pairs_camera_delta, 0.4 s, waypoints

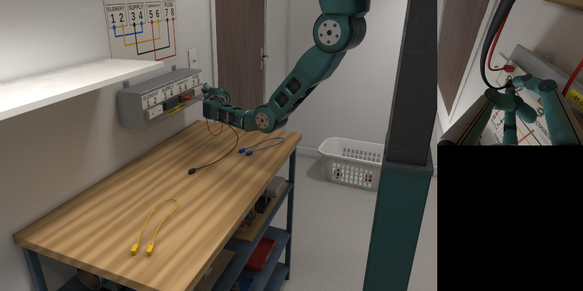R -44 -228 1567, -36 -35 86, -93 17 -32, 20, tips 0 29 104, 11 7 150, -11 6 149. Base. Camera 603, -4 -92 -39

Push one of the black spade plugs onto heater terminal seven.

position x=-7 y=+3 z=+5 rotation rx=-0.6 ry=+0.1 rz=-0.3 grip=-15 thumb thumb_x=+0 thumb_y=+0 thumb_z=+1 index index_x=-16 index_y=-10 index_z=-11 middle middle_x=+15 middle_y=-9 middle_z=-10
